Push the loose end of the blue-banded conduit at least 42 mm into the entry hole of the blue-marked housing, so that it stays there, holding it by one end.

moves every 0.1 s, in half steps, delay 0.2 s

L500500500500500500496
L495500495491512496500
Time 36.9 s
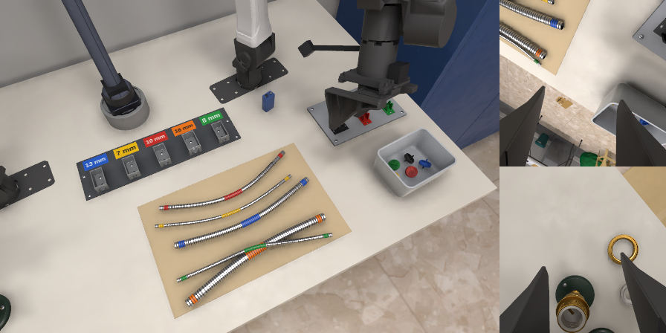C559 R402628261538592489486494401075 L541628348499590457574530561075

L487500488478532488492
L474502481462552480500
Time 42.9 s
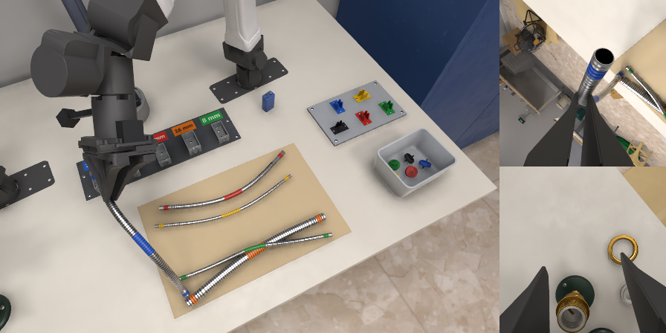C559 R402628261538592489486494401075 L445620304503568427569551551010

L458610520499508502500
L475600518499508502500
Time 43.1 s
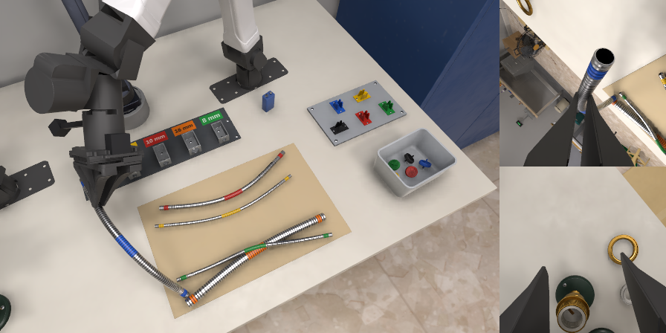C559 R402628261538592489486494401075 L435633307500568427568554550010

L482586514499508502500
L487570509500508500500
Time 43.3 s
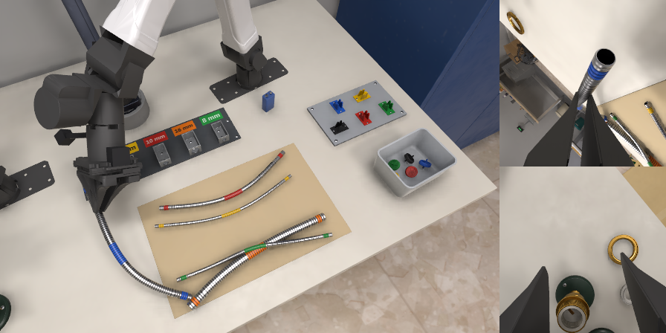C559 R401628261538592489486494401075 L433643309498568427569554548010

L490556506500506500500
L493534504
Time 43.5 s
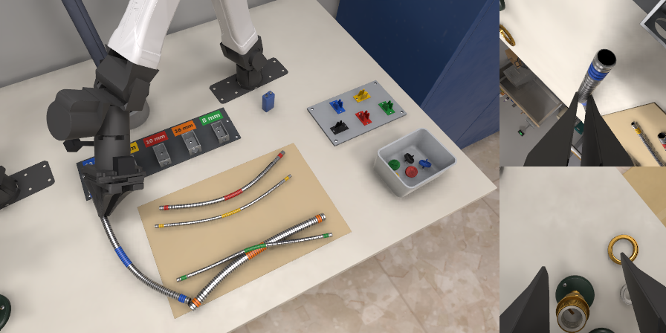C559 R402628261538592489486494401075 L431650310496568427570554546010

L498516501
hold
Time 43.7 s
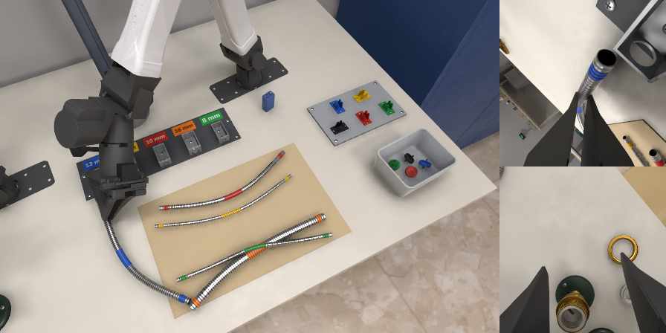C559 R402628261538592489486494401075 L430654311495568427571554546010

hold
hold
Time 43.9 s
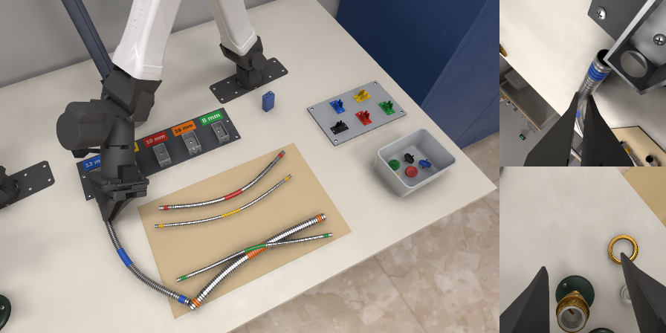C559 R402628261538592489486494401075 L430654311495568427571554546010

hold
hold
